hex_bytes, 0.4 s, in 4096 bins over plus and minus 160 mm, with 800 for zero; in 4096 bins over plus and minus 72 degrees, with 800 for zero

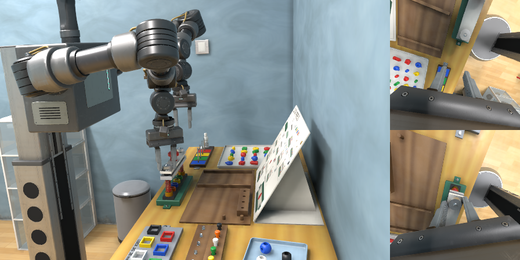R -112 377 1123, 0 100 0, -95 0 -31, 36. L -63 307 1392, 0 100 -1, -100 0 9, 40. Base. Camera 502, -1 23 97, 100 6 0

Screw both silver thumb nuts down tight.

7FF80280280580529AACB67E7E2719800800800A37800800800
